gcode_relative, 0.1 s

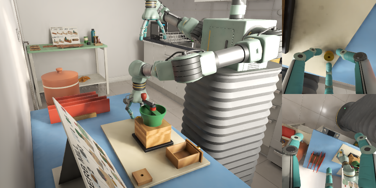R 314 -323 376, 0 0 -100, 0 100 0, 142, tips 0 -82 147, 71 41 147, -71 41 147. L 480 -60 28, 0 0 -100, 86 -51 0, 44, tips 0 30 146, 26 -15 146, -26 -15 146. Base. Camera 794 777 513, -33 -86 -38, -93 36 0

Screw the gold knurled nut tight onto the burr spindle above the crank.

T2 G91 G1 X0.0 Y0.0 Z0.0 A0.0 B0.0 C0.0 S41.9
T2 M100 (thumb) 0.0 -4.2 0.1
T2 M100 (index) -3.5 2.0 0.0
T2 M100 (middle) 3.4 2.4 0.0
